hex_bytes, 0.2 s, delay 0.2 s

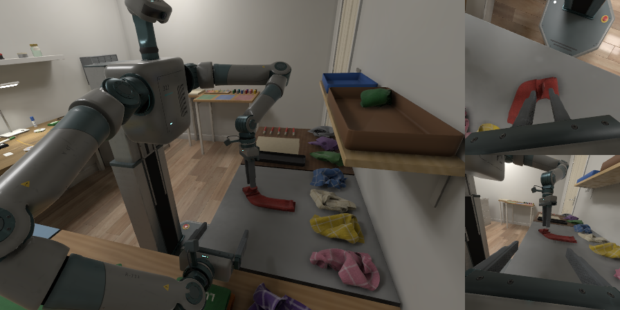R -53 523 500, 27 24 93, 96 1 -28, 125. L 52 557 804, 5 98 -19, -25 20 95, 33. Camera 1377, -2 46 89, 100 5 0

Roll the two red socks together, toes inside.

8008008008008008000528028207F17F3803800BDD
